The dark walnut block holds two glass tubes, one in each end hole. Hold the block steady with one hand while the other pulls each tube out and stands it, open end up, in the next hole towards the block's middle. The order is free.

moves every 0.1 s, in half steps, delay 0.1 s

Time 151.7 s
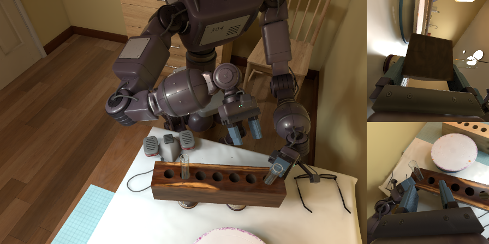C548 R545641357530563428408500462048e453647397 L564678349436500423500400500089e602687470

R560514476502492499500
R533518477
R512514484
hold
hold
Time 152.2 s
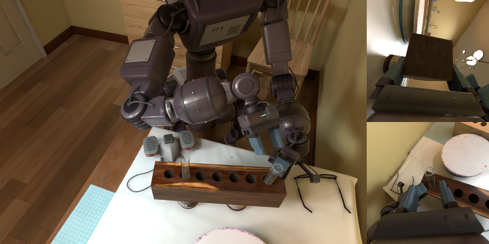C548 R554644352532564430409501459048e460649396 L564678349436500423500400500089e603687470

hold
hold
hold
hold
R498498501
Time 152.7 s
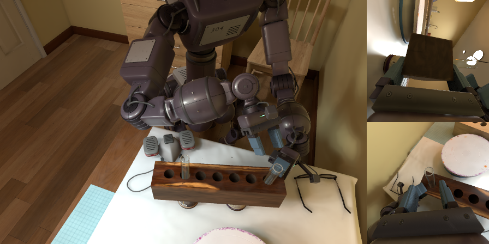C548 R553644352532564430409501459048e460649396 L564678349436500423500400500089e603687470

hold
hold
hold
R502510487
R503522473502500499500
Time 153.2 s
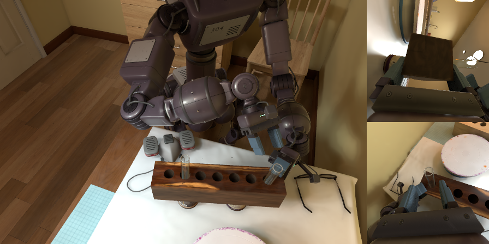C548 R553644351532564430409501459048e460649396 L564678349436500423500400500089e603687470

R507532464
R511534462
R515534464
R516532466
R516528471
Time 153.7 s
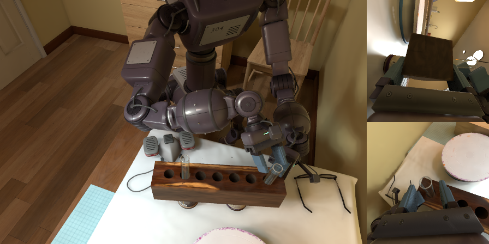C548 R556653342533564431409502459048e463652396 L564678349436500423500400500089e603687470

R512522475
R507512487
R503504496
hold
R500500500500500500471
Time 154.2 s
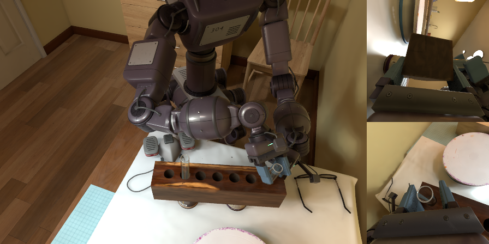C548 R558656338533564431409502459048e465653397 L564678349436500423500400500089e603687470

hold
hold
hold
hold
hold
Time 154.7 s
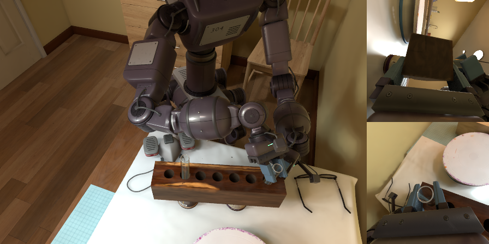C548 R558656338533564431409502459024e465653397 L564678349436500423500400500089e603687470

hold
hold
R500498500500500500494
hold
hold
R501498502
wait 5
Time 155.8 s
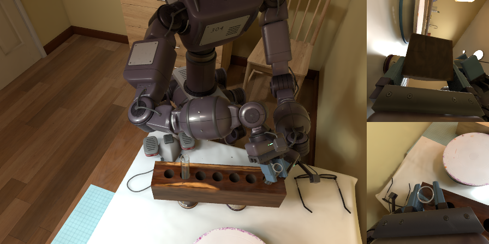C548 R558656338533564430409502459024e465653396 L564678349436500423500400500089e603687470

R499484503495500498500
R499466507489500497500
R498446508486502496500
R498436508488502495500
R497430506491500496500
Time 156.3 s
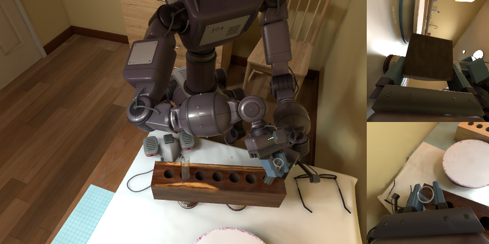C548 R558648339533558426409501459024e464650396 L564678349436500423500400500089e603687470

R496434505494500497500
R488448502
R476464502498500501500
R461480503
R450492505
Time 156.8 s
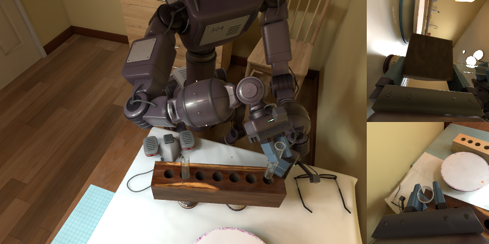C548 R554634340534554423409500459024e461645395 L564678349436500423500400500089e602687470

R455504505
R464510501
R482516501
R493514499
R498510501
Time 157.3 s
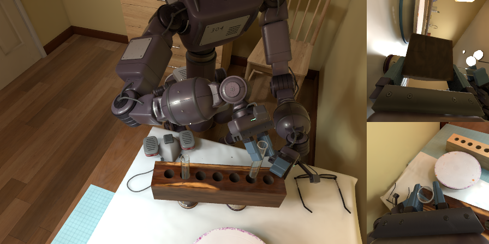C548 R545636341534555424409500459024e453646397 L564678349436500423500400500089e603687470

hold
hold
hold
R504512503
R506526503
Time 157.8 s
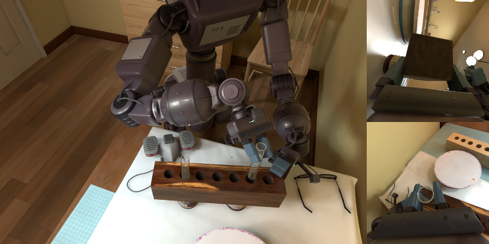C548 R545637341534555424409500459024e453647397 L564678349436500423500400500089e603687470

R505542504
R501550502
R500558500
R500560500e490522515
R500544500
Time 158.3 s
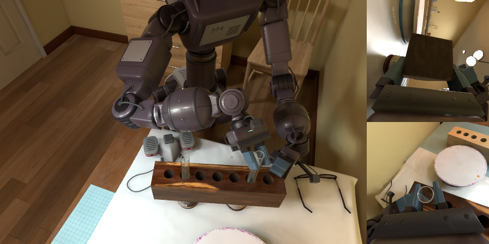C548 R546650342534555424409500459024e451653400 L564678349436500423500400500089e602687470

R500526500500500500524
R501512502
hold
hold
hold
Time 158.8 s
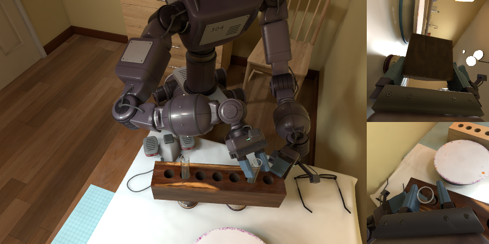C548 R546655342534555424409500459048e451654401 L564678349436500423500400500089e602686470

R500500500
hold
hold
R493490513 L501498502499500498510
R488480527
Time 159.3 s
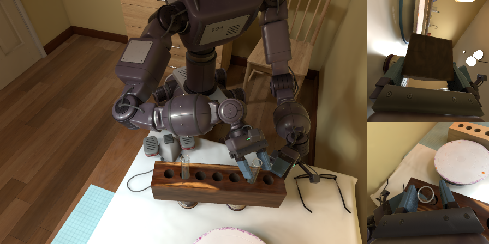C548 R546655342534555424409500459048e450654401 L564678349436500423500400500089e602686470

R481470540
R479466544 L500500500
R477462545 L500502500502500499500
R479458546
R480450543 L500500500
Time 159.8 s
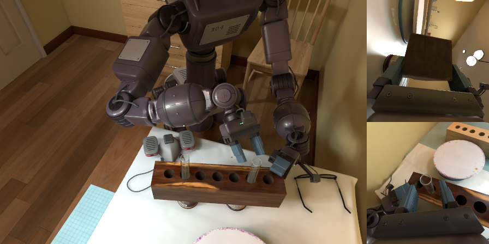C548 R541647353534555424409500459048e445651402 L564677349436500423500400500094e603686470

R481444540 L501500502
R481440536 L509500513
R484440534 L522500527
R488450527 L533500539
R491464521e494476494 L539496547
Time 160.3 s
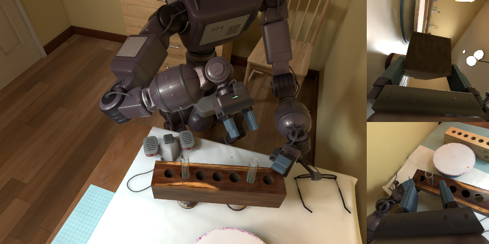C548 R536632363534555424409500459048e443644400 L567678353436500423500400500094e607689475

R495480512 L540488548
L540476548
L537460541
L531448535
L523448526e528498514
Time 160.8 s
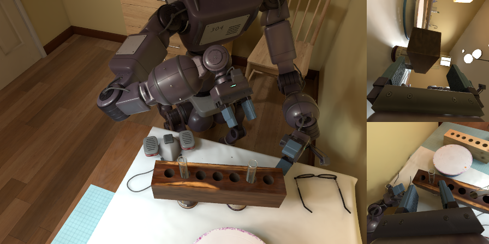C548 R535629365534555424409500459048e442642400 L577671365436500423499400500094e618692484

L515464519
R499500498 L508482510
hold
hold
hold
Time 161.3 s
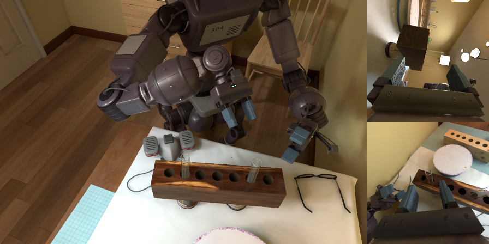C548 R535629365534555424409500459048e442642400 L580665368436500423499400500094e621692485

hold
R500500500
hold
R500502500
hold
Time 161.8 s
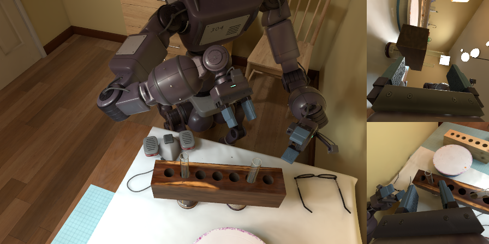C548 R535629365534555424409500459048e442642400 L580665368436500423500400500094e621692485

hold
hold
hold
hold
hold
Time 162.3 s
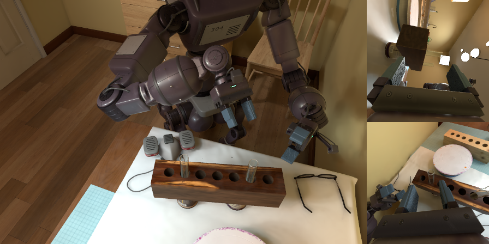C548 R535629365534555424409500459048e442642400 L580665368436500423500400500094e621692485

hold
hold
hold
hold
hold
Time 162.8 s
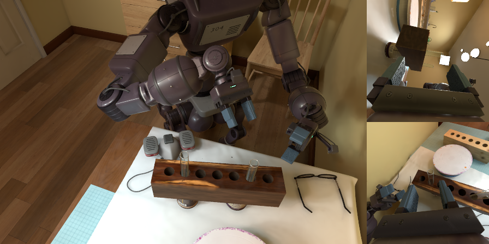C548 R535629365534555424409500459048e442642400 L580665368436500423500400500094e621692485

hold
hold
hold
hold
hold
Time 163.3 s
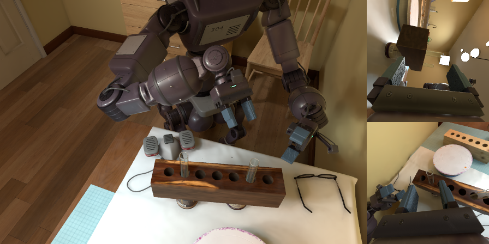C548 R535629365534555424409500459048e442642400 L580665368436500423500400500094e621692485

hold
hold
hold
hold
hold
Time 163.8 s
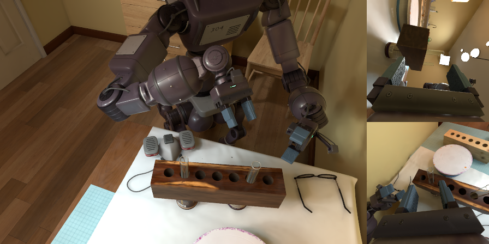C548 R535629365534555424409500459048e442642400 L580665368436500423500400500094e621692485

hold
hold
hold
hold
hold
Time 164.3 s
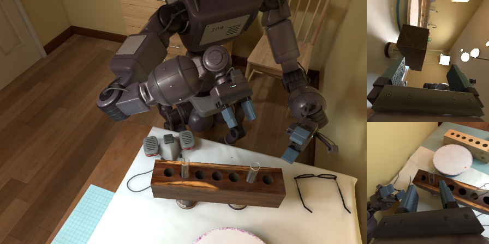C548 R535629365534555424409500459048e442642400 L580665368436500423500400500094e621692485

done
